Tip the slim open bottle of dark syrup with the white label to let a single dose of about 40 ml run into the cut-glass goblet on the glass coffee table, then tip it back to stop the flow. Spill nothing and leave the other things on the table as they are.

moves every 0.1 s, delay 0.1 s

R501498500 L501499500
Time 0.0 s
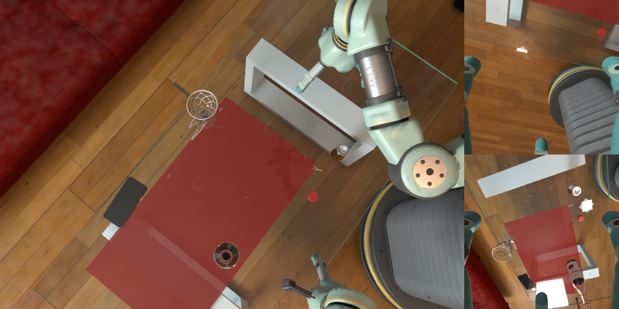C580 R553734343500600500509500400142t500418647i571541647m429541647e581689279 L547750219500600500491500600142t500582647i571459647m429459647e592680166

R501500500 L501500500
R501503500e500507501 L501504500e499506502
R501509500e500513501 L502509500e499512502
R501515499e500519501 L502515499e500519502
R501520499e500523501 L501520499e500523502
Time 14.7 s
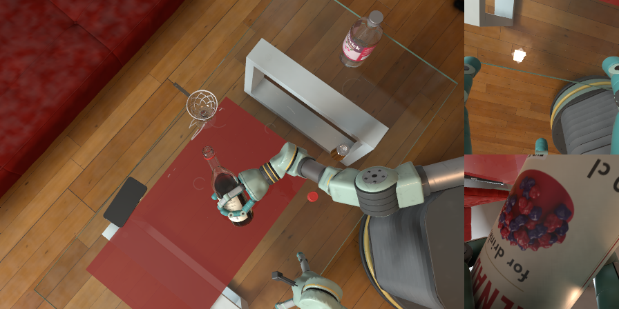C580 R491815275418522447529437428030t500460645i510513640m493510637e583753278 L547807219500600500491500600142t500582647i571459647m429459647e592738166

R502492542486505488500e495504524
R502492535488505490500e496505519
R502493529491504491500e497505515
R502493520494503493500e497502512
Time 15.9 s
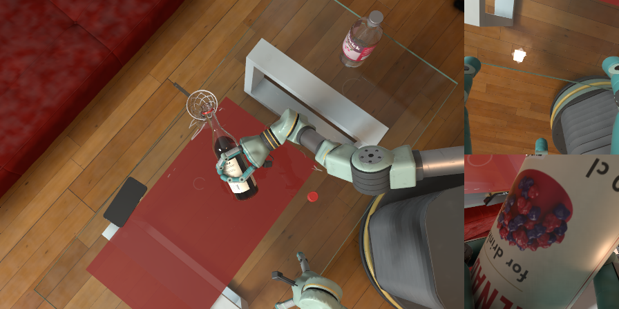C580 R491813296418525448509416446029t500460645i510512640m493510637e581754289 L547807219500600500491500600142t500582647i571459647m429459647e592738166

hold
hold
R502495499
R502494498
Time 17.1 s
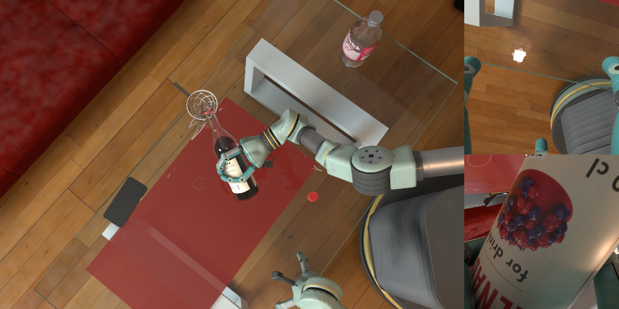C580 R491813296418525448508416447029t500460645i510512640m493510637e581754289 L547807219500600500491500600142t500582647i571459647m429459647e592738166

R499502506491501493500e502516514
R500500506490501493500e501515515
R500498504489500493500e499510515
R500495503490500493500e498505514
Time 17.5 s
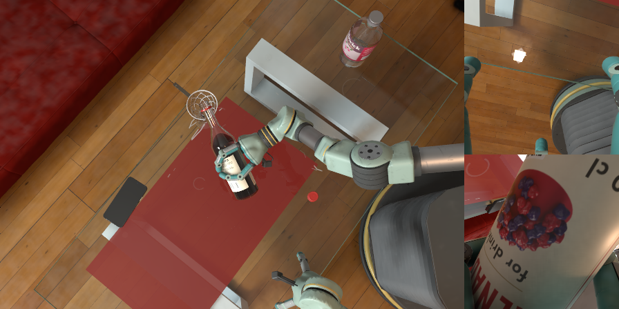C580 R490815298419524446503410456029t500460645i510512639m493510637e582758293 L547807219500600500491500600142t500582647i571459647m429459647e592737166

R501492501491500493500e498501511
R501489500491500493500e498499509
R502490500492500494500e498499508
R502491500493500494500e498499507
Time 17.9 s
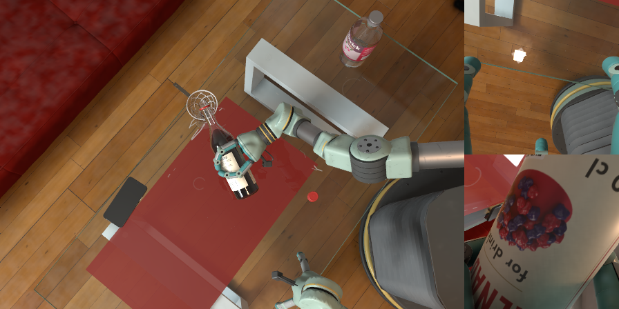C580 R490814299421522443497405468029t500459645i509512639m493510637e582759297 L546807219500600500491500600142t500582647i571459647m429459647e592737166

R502491499495500496500e498499505
R502492499497500496500e498499504
Re499500504
R502495500
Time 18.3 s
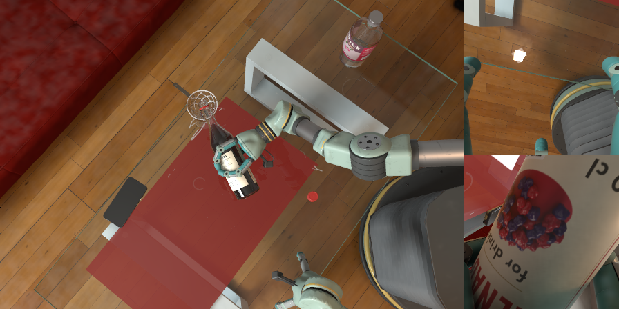C580 R490813299422521441493403476029t500459645i509512639m493510637e582759298 L547807219500600500491500600142t500582647i571459647m429459647e592737166

hold
hold
hold
R502490499498500498500
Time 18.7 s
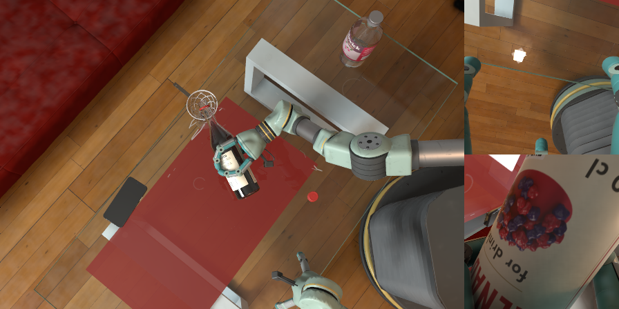C580 R490813299422521441492403477029t500459645i509512639m493509637e582759298 L547807219500600500491500600142t500582647i571459647m429459647e592737166

R502486499496500497500
R502482499494500495500
R502481499494500495500t500527493i490488494m508490496e498498497
R501482500494500495500e498499497
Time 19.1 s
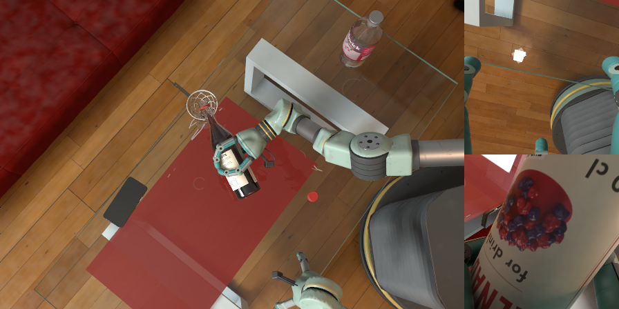C580 R490810299423519440489402482029t500459645i509512639m493509637e581757298 L547807219500600500491500600142t500582647i571459647m429459647e592737166

R502485500495500496500e498499499
R501487500496500496500e497497502
R501488500e498496502
Re499498504
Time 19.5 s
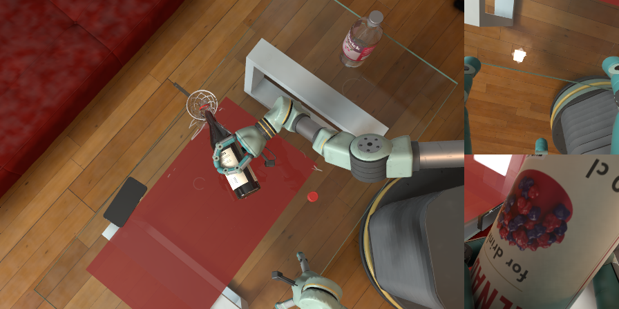C580 R490806299423518438486402489028t500460645i509512639m494509638e581756296 L546807219500600500491500600142t500582647i571459647m429459647e592738166

hold
hold
hold
hold
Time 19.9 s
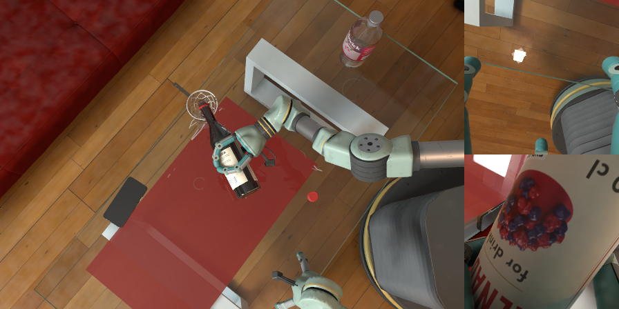C580 R490805299424518438485402490028t500460645i508512639m494509638e581756297 L547807219500600500491500600142t500582647i571459647m429459647e592738166

hold
hold
hold
hold
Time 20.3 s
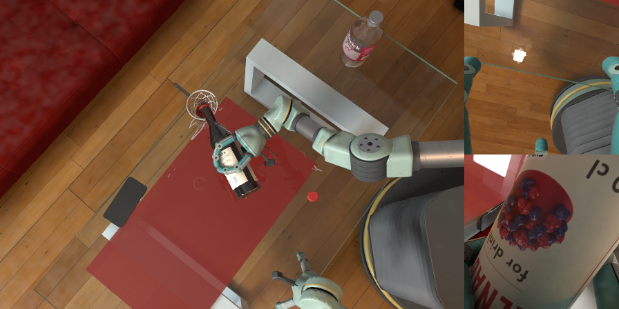C580 R490805299424518438485402490028t500460645i508512639m494509638e581756297 L547807219500600500491500600142t500582647i571459647m429459647e592738166

hold
hold
hold
hold
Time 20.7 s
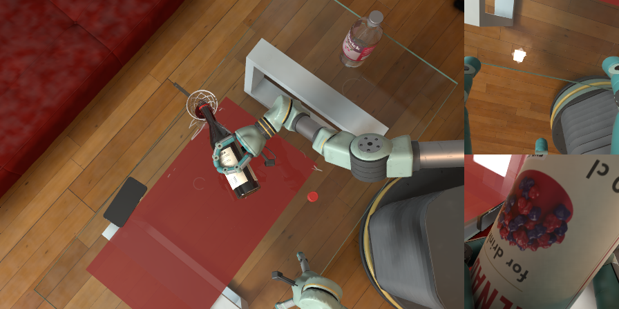C580 R490805299424518438485402490028t500460645i508512639m494509638e581756297 L547807219500600500491500600142t500582647i571459647m429459647e592738166

hold
hold
hold
hold
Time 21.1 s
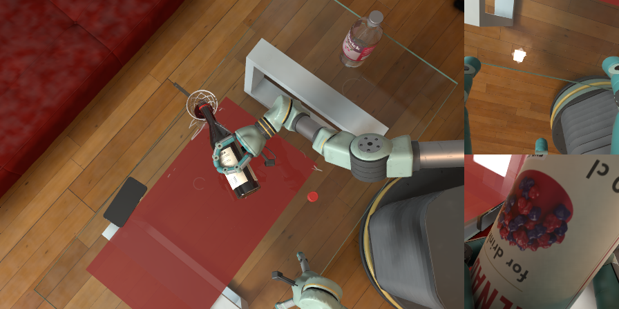C580 R490805299424518438485402490028t500460645i508512639m494509638e581756297 L547807219500600500491500600142t500582647i571459647m429459647e592738166

hold
hold
hold
hold
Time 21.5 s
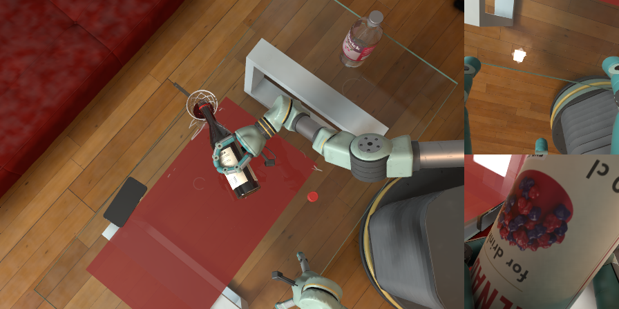C580 R490805299424518438485402490028t500460645i508512639m494509638e581756297 L547807219500600500491500600142t500582647i571459647m429459647e592738166

hold
R502498499503501500500
R502502500505501501500
R502509500509500503500
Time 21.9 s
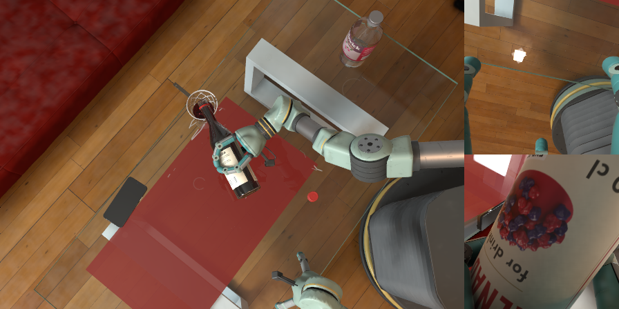C580 R490806299423518439486402489028t500460645i508512639m494509638e581756296 L547807219500600500491500600142t500582647i571459647m429459647e592738166

R502514500513500505500
R502517499517500507500
R503517498519500508500
R504513495520500509500
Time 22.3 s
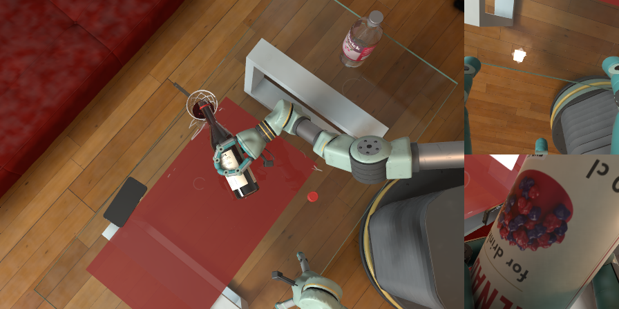C580 R490812299422521442493404474028t500460645i508512639m494509638e582759296 L547807219500600500491500600142t500582647i571459647m429459647e592738166

R505509492520499509500
R504503485520499510500
R503500478519498510500e502500478
R503499468519497511500e503500475
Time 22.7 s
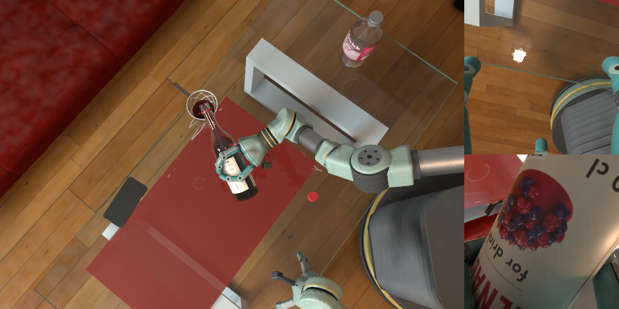C580 R490817296419524446506412452027t500460645i508512639m494509638e583762291 L547807219500600500491500600142t500582647i571459647m429459647e592738166

R502498462518495511500e504500473
R502498457518495511500e505502472
R502498455518495511500e506503472
R501498453518495512500e507502473
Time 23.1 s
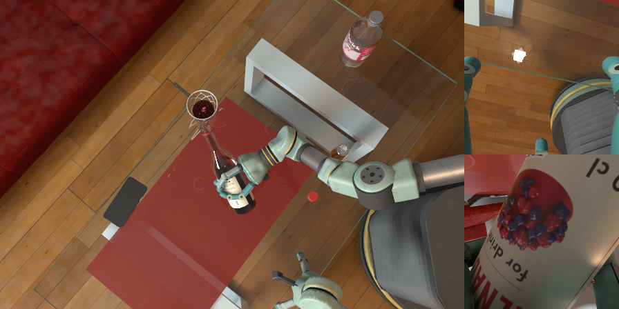C580 R490818283419523447521426436027t500460645i508512639m495509637e584762281 L547808219500600500491500600142t500582647i571459647m429459647e592738166

R501498453518494512500e505500477
R501499453518494512500e503498481
R501498454518494511500e503498482
R501497453518494512500e503497485
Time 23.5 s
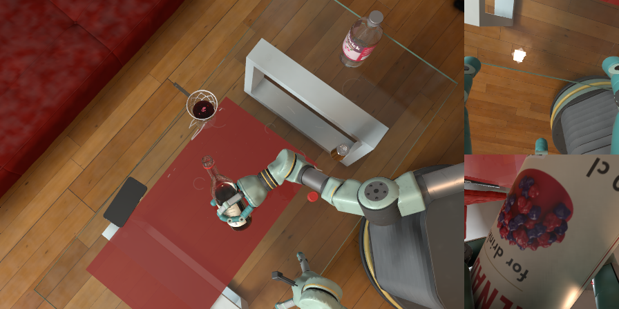C580 R490819266419522446536446424027t500460645i508512639m495509637e587763272 L547808219500600500491500600142t500582647i571459647m429459647e592738166

R502498453519494512500e504499486
R502499453519494512500e504502487
R502499454519495511500e504503489
R502500455518495511500e503504492
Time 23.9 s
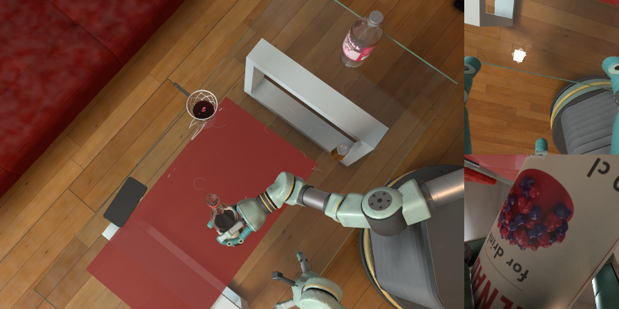C580 R489820250419521445549470418027t500460645i508512639m495509637e589762266 L547807219500600500491500600142t500582647i571459647m429459647e592737166

R501499457517495511500e502506494
R502501462515495510500e502511498
R502504469513496508500e502514502
R502507480510497505500e500516509
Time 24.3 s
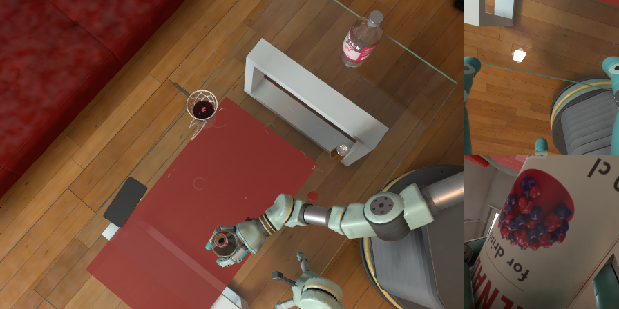C580 R489822235420520444556492418028t500460645i508513639m495509637e591764263 L547808219500600500491500600142t500582647i571459647m429459647e592738166

R502509489e499519515
R502511496e499519518
R502508499e499519518
R502505501e499516515
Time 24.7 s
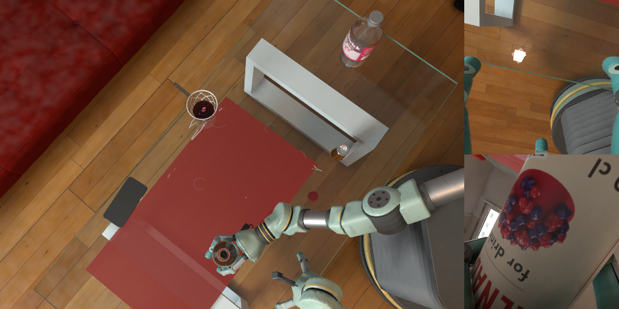C580 R489826231420520443558499418028t500460645i508513639m495509638e592770267 L547807219500600500491500600142t500582647i571459647m429459647e592737166

R503502501e500512511
Re499508507
R503497501502500500500e499505502
Re499504501
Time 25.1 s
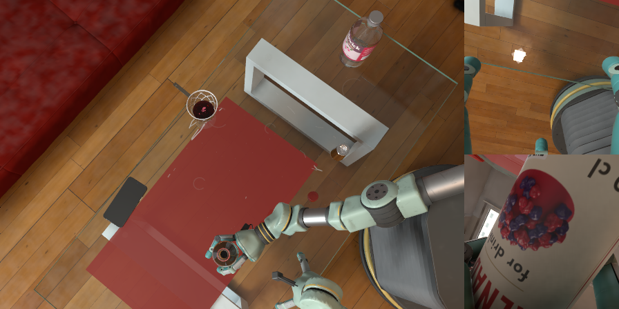C580 R489828231420520443558500418028t500460645i508513639m495509638e592773272 L547807219500600500491500600142t500582647i571459647m429459647e592737166

R502497501e499503501
Re499503502
Re499503502
Re499502501
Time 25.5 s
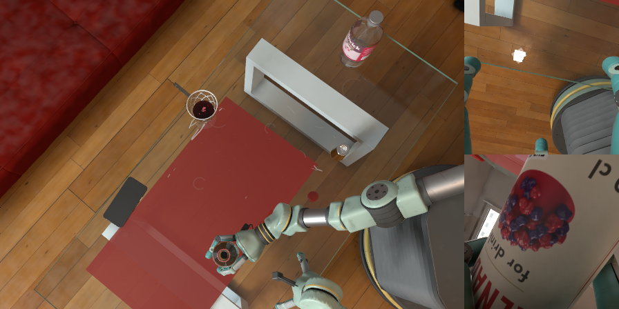C580 R489828231420520444558500418028t500460645i508513639m495509638e592774272 L547807219500600500491500600142t500582647i571459647m429459647e592737166

R503497501501500499500e499504502
Re499503502
hold
hold
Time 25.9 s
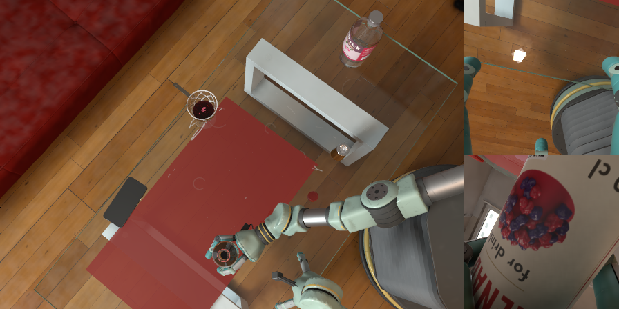C580 R489828231420521444558500418028t500460645i508513639m495509638e592773271 L547807219500600500491500600142t500582647i571459647m429459647e592737166

R502498501500500501500t500518496i493492496m505494497
Rt500504499i498498499m501498499
Rt500499500i501500500m499500500
Rt500498500i502500500m499500500
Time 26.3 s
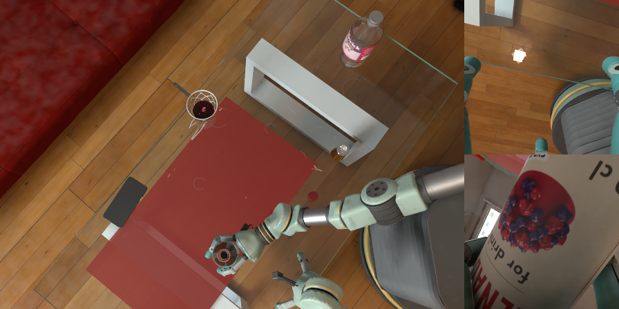C580 R489828231420519444558501418031t500458645i508514640m494511638e593775273 L547807219500600500491500600142t500582647i571459647m429459647e592737166

Rt500498500i503501500m498500500
Rt500497500i508502502m493502502
Rt500486501i529513505m470513506
Rt500475501i543520505m455521506
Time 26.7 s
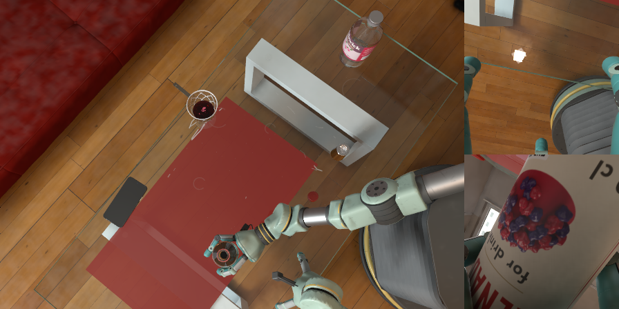C580 R489828231420520444558501418041t500453645i514516641m488514639e593775273 L547807219500600500491500600142t500582647i571459647m429459647e592737166

Rt500471500i545518502m445526500
Rt500478501i532512501m449523492
Rt500490501i519507501m453521483
Rt500495500i511506500m486506498
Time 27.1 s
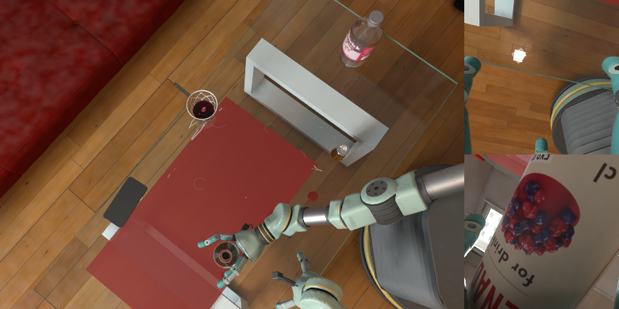C580 R489828231420520444558501418142t500421647i563537646m425543641e593775273 L547807219500600500491500600142t500582647i571459647m429459647e591737166

Rm509496507
Rm518492511
Rm514494508
Rm509496504
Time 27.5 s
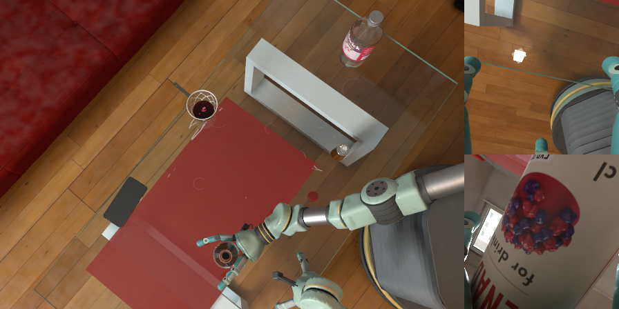C580 R489828231420520444558501418142t500418646i571541646m425543644e593775273 L547807219500600500491500600142t500582647i571459647m429459647e591737166

R503498501m507496503
R505498502
R508496504
R512495507500499499500m501499501
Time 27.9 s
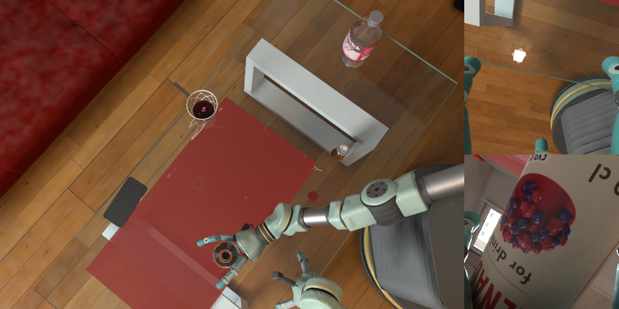C580 R489829231420520444558501418142t500418646i571541646m432540648e593774273 L547807219500600500491500600142t500582647i571459647m429459647e592737166

R516493509m499500500
R521493512m497502499
R523491514500499500500e499478481
R524490517501498499500m497501498e495473488
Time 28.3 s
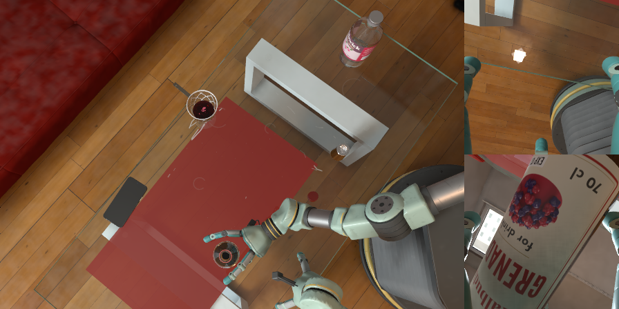C580 R495827234421521443558500419142t500418646i571541646m431540648e593767264 L547807219500600500491500600142t500582647i571459647m429459647e592737166

R525490519501496499500m498501499e492473496
R527489522501494498500e491476500
R529487526501492498500e492479502
R530484530502491497500e493481502
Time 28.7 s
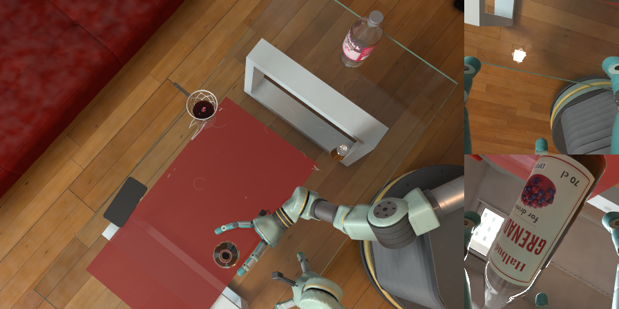C580 R504824241424523440562501422142t500418646i571541646m429541646e591757259 L547807219500600500491500600142t500582647i571459647m429459647e591737166

R530483533502490497500e494484504
R527484531502490497500e494489507
R523486528502491498500
R518489521502493498500
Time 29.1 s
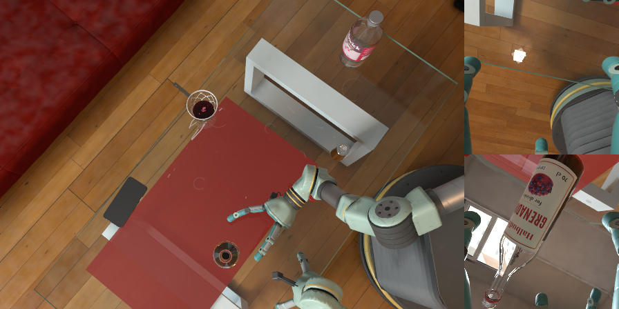C580 R514819251431527432570500429142t500418646i571541646m429541646e589750259 L547807219500600500491500600142t500582647i571459647m429459647e592737166

R512492514501495499500
R506495507
hold
hold
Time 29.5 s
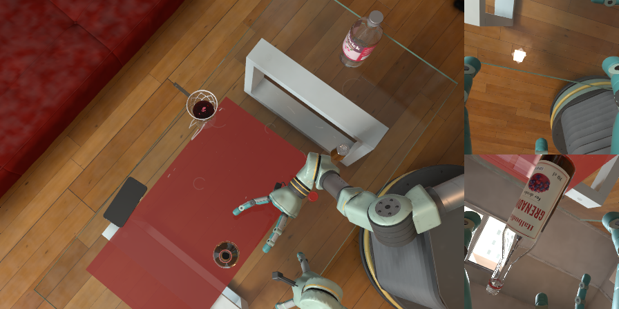C580 R518817256436529429574500433142t500418646i571541646m429541646e588749261 L547807219500600500491500600142t500582647i571459647m429459647e592737166

hold
hold
hold
R501499501
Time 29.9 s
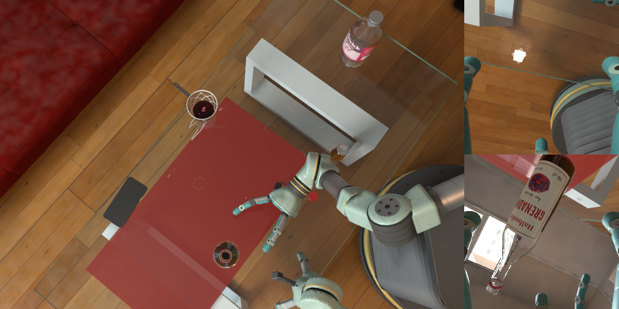C580 R518817256436529429574500433142t500418646i571541646m429541646e588749261 L547807219500600500491500600142t500582647i571459647m429459647e591737166

R501500501
hold
hold
hold
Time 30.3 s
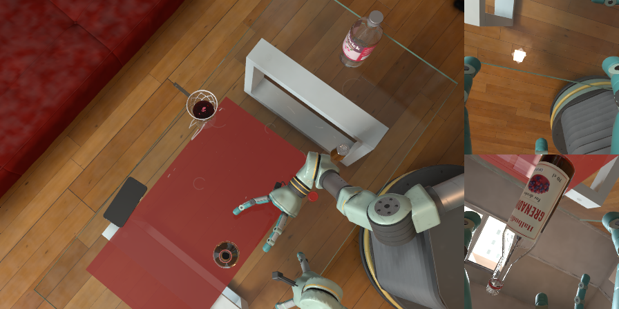C580 R518817256436529429574500433142t500418646i571541646m429541646e588749261 L547807219500600500491500600142t500582647i571459647m429459647e591737166

hold
hold
hold
hold
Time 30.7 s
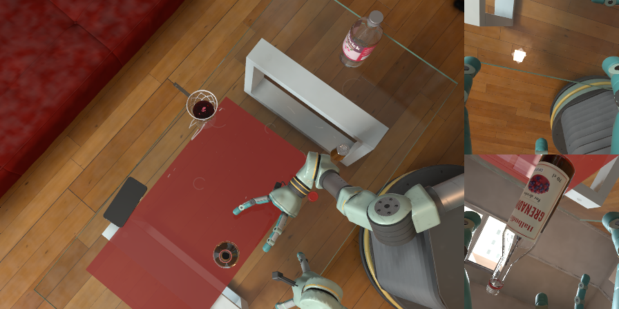C580 R518818256436529429574500433142t500418646i571541646m429541646e588749261 L547807219500600500491500600142t500582647i571459647m429459647e592737166

hold
hold
hold
hold
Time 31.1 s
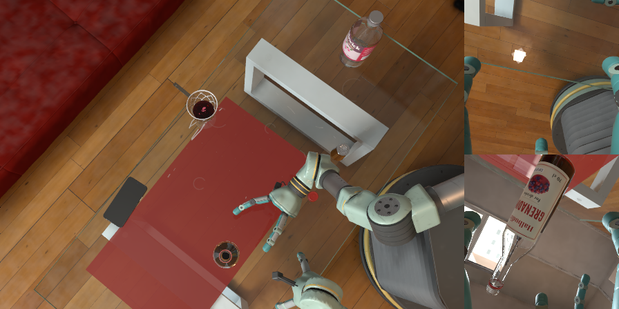C580 R518818256436529429574500433142t500418646i571541646m429541646e588749261 L547807219500600500491500600142t500582647i571459647m429459647e592737166

hold
hold
hold
hold
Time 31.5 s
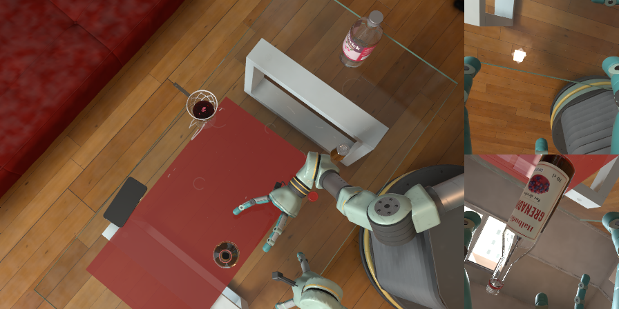C580 R518818256436529429574500433142t500418646i571541646m429541646e588749261 L547807219500600500491500600142t500582647i571459647m429459647e592737166

done
